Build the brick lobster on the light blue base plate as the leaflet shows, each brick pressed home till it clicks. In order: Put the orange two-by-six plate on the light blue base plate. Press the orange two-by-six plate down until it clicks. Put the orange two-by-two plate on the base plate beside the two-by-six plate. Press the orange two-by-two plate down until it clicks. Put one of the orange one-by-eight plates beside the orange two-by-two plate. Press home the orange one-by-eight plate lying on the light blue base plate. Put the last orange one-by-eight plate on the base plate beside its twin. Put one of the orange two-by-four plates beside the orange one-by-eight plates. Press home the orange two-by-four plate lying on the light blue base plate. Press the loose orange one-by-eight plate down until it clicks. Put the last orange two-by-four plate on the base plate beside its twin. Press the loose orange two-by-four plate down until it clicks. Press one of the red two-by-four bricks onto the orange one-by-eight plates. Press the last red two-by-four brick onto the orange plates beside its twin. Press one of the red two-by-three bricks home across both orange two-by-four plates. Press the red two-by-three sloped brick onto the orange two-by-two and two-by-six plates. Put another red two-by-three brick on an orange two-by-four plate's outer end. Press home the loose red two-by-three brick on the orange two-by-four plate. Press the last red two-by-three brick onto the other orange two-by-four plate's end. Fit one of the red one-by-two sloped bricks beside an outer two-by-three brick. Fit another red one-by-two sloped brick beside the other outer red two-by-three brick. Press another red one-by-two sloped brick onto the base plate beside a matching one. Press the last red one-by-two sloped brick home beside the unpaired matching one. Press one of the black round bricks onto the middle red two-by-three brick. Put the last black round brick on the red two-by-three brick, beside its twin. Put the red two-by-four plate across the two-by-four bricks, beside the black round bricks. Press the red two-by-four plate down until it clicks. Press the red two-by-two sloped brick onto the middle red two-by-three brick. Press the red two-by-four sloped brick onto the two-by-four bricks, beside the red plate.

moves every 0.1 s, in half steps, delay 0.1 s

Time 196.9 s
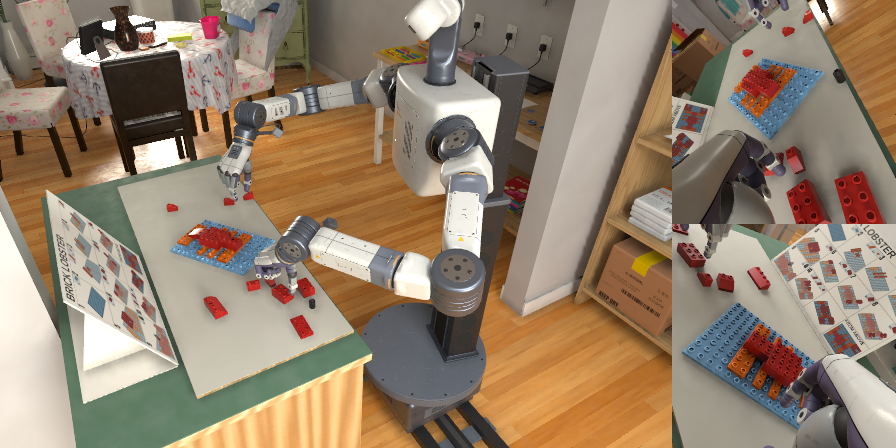C535 R428693562499600500457499410025t515519624i515575625m506543574r490541565l479540558e473662656 L461705477500600500571500429040t515491625i515415625m506457574r490460566l479461560e549656422

R560486554
R541486537
R527486522
R511490511
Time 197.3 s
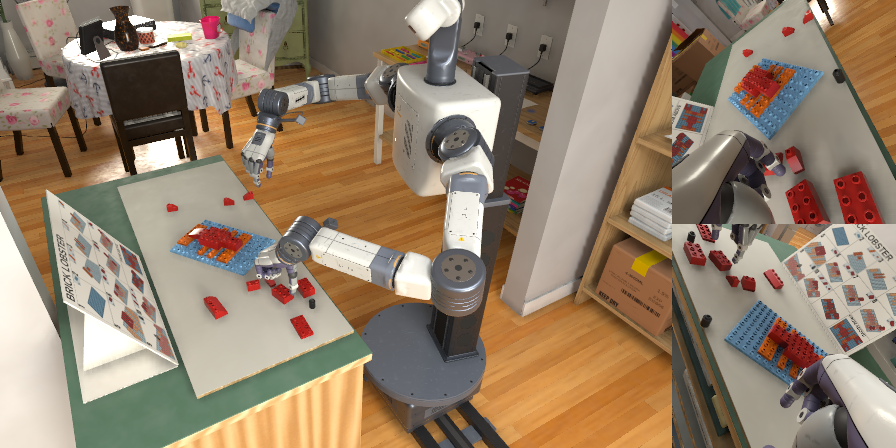C535 R441690574500600500456500410025t515520624i515575625m506543574r490540566l478540559e482659670 L461705477500600500571500429040t515491625i515415625m506457574r490460566l479461560e549656422

hold
hold
hold
L498518501
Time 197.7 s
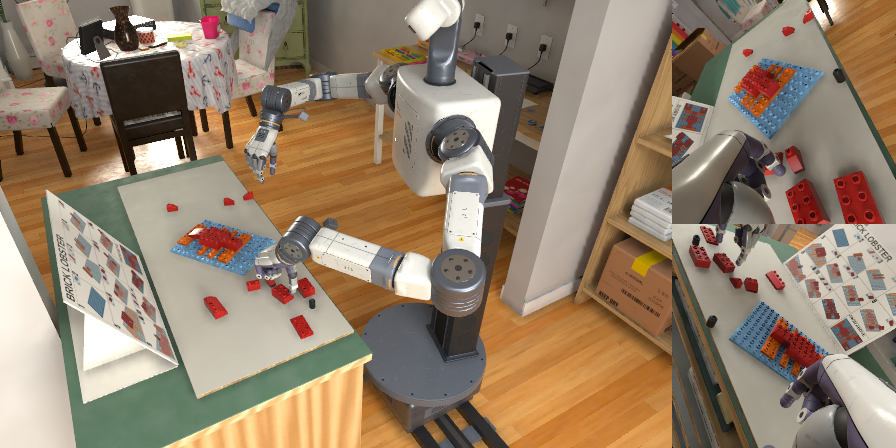C535 R443689575500600500456500410025t515520624i515575625m506543574r490540566l478540559e483658671 L461705477500600500571500430040t515491625i515415625m506457574r490460566l479461560e549656422

L498536501500498500500
L498540501
L498532501
L500516500
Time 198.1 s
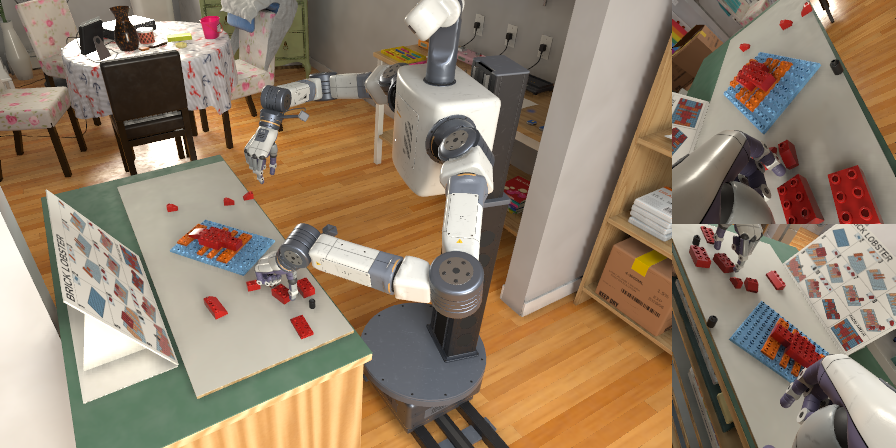C535 R443689575500600500456500410025t515520624i515575625m506543574r490540566l478540559e483658671 L461711477500600500572500430040t515491625i515415625m506457574r490460566l479461560e549658423

L500506500
R502500499
hold
Lt500496500i500505500
hold
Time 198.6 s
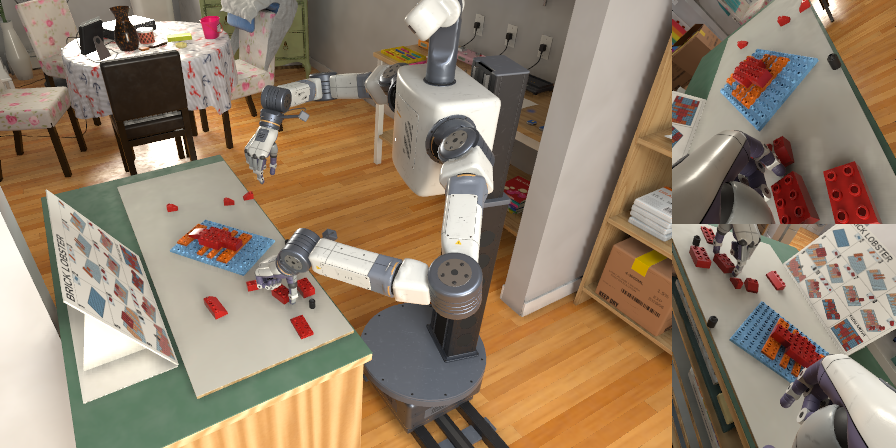C535 R443689575500600500456500410025t515520624i515575625m506543574r490540566l478540559e483658671 L461713477500600500572500430040t515491625i515415625m506457574r490460566l479461560e549659423

Lt500496500i500505500
Lt500497500i500505500
Lt500497500i500505500
Lt500496500i500505500
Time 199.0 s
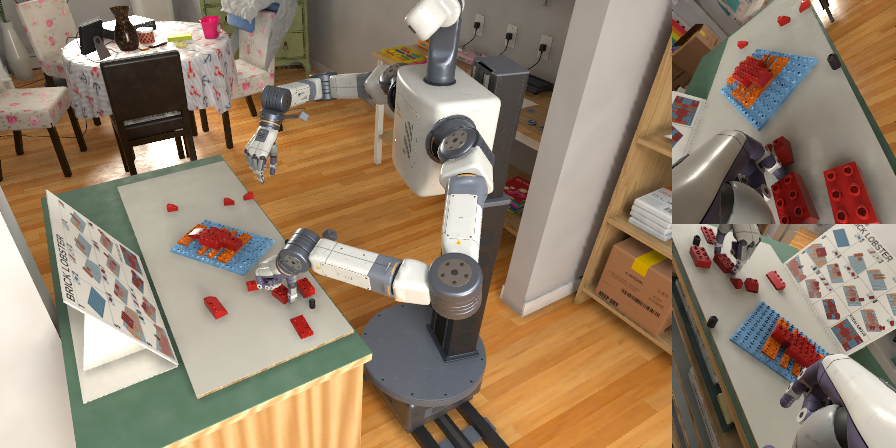C535 R443689575500600500456500410025t515520624i515575625m506543574r490540566l478540559e483658671 L461713477500600500572500430033t515487625i515422625m506457574r490460566l479461560e549659423

Lt500496500i500505500
Lt500500499i500501500
Lt501493499i501508499m500500499r500500499l500500499
Lt501486498i502515497m500500497r500500497l500500497
